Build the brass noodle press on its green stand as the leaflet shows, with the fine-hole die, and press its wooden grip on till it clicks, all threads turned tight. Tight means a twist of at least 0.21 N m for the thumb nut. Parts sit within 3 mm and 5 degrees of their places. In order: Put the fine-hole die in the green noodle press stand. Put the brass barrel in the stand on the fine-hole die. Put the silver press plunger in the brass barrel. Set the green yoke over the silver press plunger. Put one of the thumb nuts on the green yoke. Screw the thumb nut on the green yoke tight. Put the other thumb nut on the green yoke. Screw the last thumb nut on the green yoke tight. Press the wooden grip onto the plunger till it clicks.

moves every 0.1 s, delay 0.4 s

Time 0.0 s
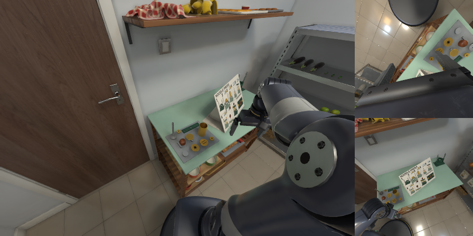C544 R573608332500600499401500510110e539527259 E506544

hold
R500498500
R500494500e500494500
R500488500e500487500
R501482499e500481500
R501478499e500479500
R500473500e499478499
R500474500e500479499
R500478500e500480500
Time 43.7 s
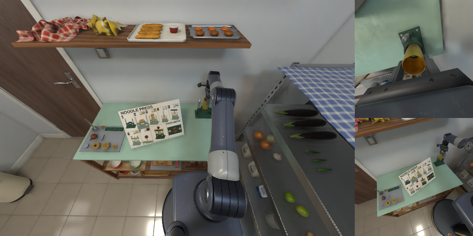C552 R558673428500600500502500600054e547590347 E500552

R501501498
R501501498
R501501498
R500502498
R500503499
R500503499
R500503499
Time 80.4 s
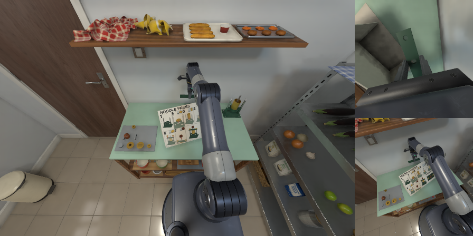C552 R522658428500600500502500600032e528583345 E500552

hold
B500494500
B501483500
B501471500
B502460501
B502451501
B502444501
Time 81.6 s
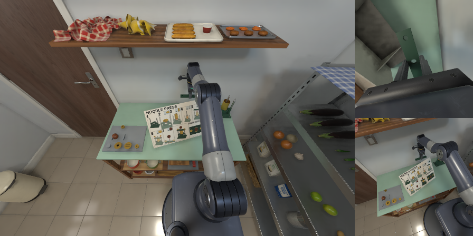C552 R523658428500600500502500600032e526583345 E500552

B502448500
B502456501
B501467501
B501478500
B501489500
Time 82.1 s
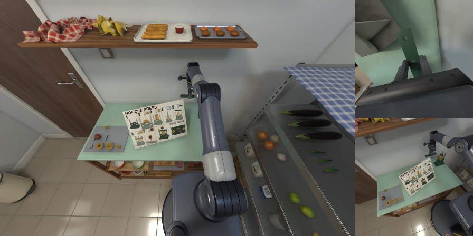C552 R522658428500600500502500600032e525583345 E500552

hold
hold
hold
hold
R502488499
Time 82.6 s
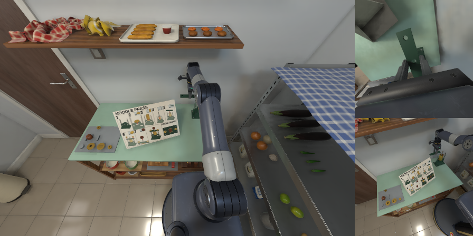C552 R522658428500600500502500600032e528583345 E500552

R505480498
R521482498
R537489497
R546494497
R547497496
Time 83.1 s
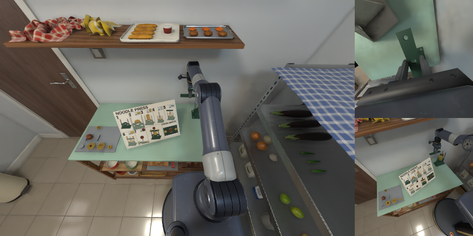C552 R523655428500600500502500600032e528582345 E500552

R541498497
R531499497
R520502498
R512505498
R506505499
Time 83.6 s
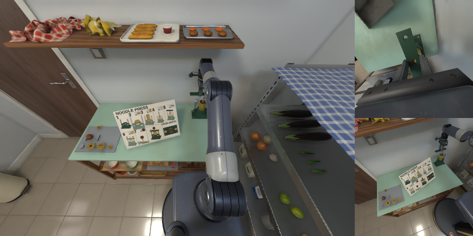C552 R543651427500600500502500600032e538578343 E500552

R502504499
hold
hold
hold
hold
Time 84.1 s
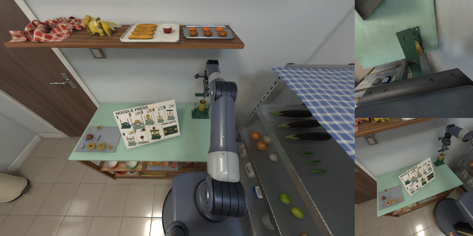C552 R551654426500600499502501600032e543579343 E500552

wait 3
R500499498
hold
R500498499
hold
R500499499
R500500498501500499500
R499501498
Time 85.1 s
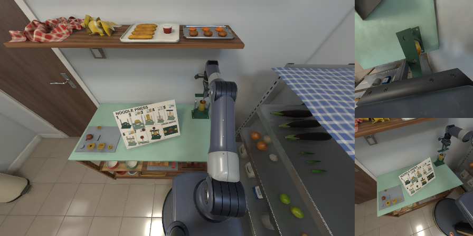C552 R551654426500600500502500600032e543579343 E500552

R499501499
R500502499
R501503499
R500503499
R500504499
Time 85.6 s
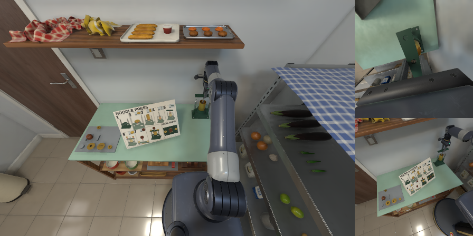C552 R551655426501600500502500600032e542578343 E500552

R500504499
R501504498
R501504499
R500504499
R500504499
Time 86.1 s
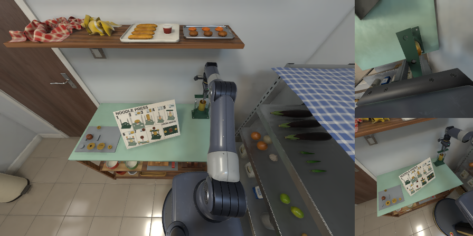C552 R550657426501600500502500600032e542579343 E500552

R500504499
R500504499
R500504499
R500504499
R501504498
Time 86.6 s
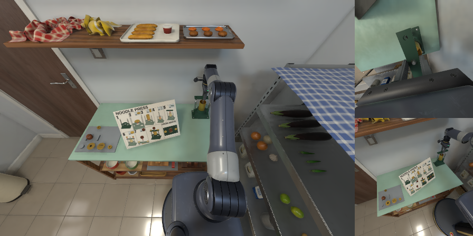C552 R550660426501600500502500600032e542580344 E500552

R501504498
R501503499
R500503499
R500505499
R500504499
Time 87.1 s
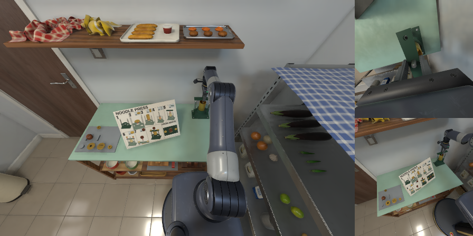C552 R550663426501600500502500600032e542582344 E500552

R500504499
R500504499
R500504499
R500503499
R500504499
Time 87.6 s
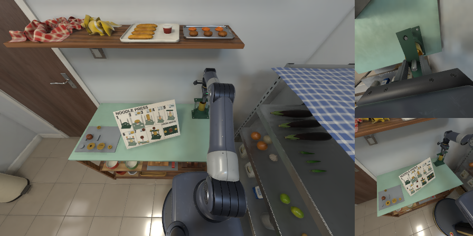C552 R551666426501600500502500600032e542583345 E500552

R500504499
R500504499
R500504499
R500504499
R500504499
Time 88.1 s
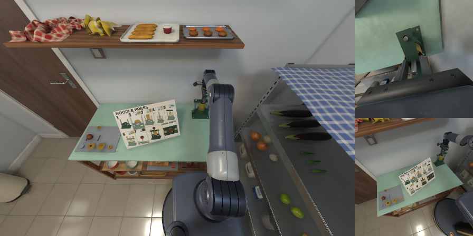C552 R550669426501600500502500600032e542584345 E500552

R500499499
hold
hold
hold
hold
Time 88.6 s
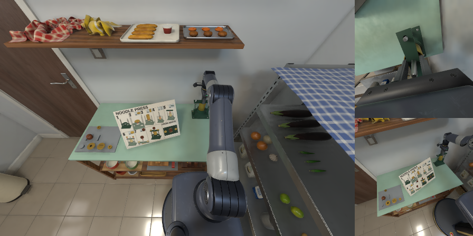C552 R550671426500600500502500600032e543585346 E500552

hold
R500499499500500500511
hold
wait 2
R501496499
R501486499
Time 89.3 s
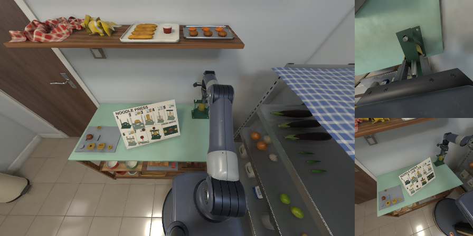C552 R550671426500600500502500600037e543585346 E500552

R500473498
R499460497
R494456494
R481467484
R469485473
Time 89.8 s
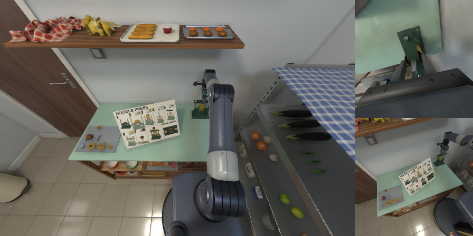C552 R551667426500600500502500600043e543584345 E500552

R463499468
R461508466500501500500
R461513466
R460513466500500500500
R461512466
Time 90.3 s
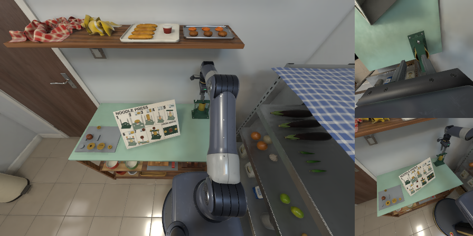C552 R541652418501600501502499600043e538569338 E500552

R460512465
R462512466
R462513466
R461512466
R461512466
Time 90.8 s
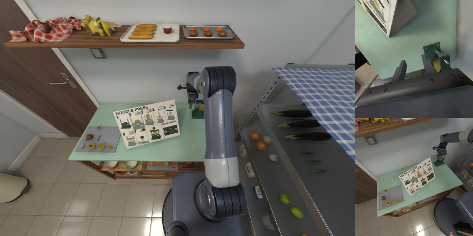C552 R519659400501600501502499600043e528556329 E500552

R461512466
R461513466
R461513466
R463512467
R469510472
